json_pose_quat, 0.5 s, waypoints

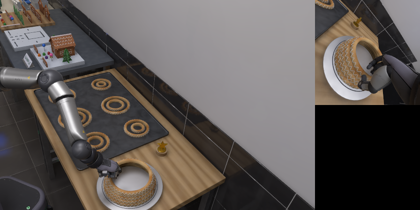R 18 -725 83, 1 0 -100, 50 -86 0, 12, tips 15 22 90, 14 57 92, 5 37 62, -8 34 55. Base. Camera -652 -1095 1022, 77 23 -60, 35 -93 9
{"arm": {"position": [0.018, -0.725, 0.083], "rotation": [0.001, 0.965, 0.260, 0.003], "gripper": 0.012, "thumb": [0.015, 0.022, 0.090], "index": [0.014, 0.057, 0.092], "middle": [0.005, 0.037, 0.062], "ring": [-0.008, 0.034, 0.055]}, "base": [0.000, 0.000, 0.000]}

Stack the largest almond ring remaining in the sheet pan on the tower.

{"arm": {"position": [0.018, -0.725, 0.069], "rotation": [0.000, 0.966, 0.260, 0.003], "thumb": [0.015, 0.022, 0.091], "middle": [0.005, 0.036, 0.061]}}
